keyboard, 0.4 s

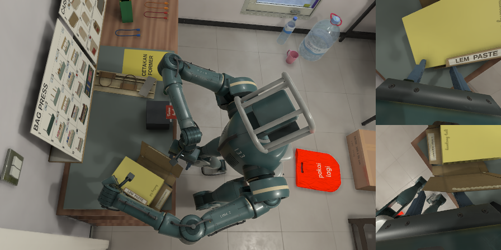R 100 1122 314, -11 97 -21, -92 -2 39, 66. L -146 1192 220, 3 95 31, 52 25 -82, 60. Base. Camera 1259, 11 91 40, 99 -12 0

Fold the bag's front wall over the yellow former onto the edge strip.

R> a42 f9 s8 k14 e6 l5 L> x1
